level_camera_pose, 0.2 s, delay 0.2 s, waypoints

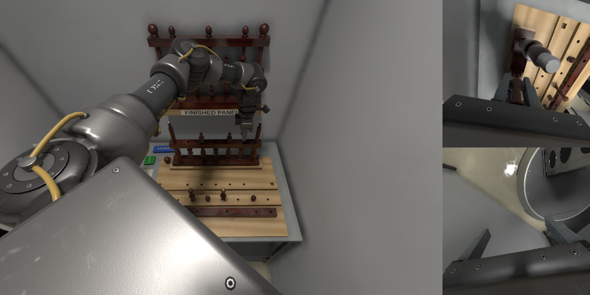R 206 989 -297, -1 100 2, -77 -2 64, 110. L 103 596 576, 0 100 0, 1 0 -100, 26. Base. Head 39 50. Camera 1611, 0 76 64, 100 0 0
R552747176499600502423498564110 L526649394500600500501500400026 B500500500 E500500

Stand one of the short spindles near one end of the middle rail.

L525653394500600501501501400001 B501500500 E495500
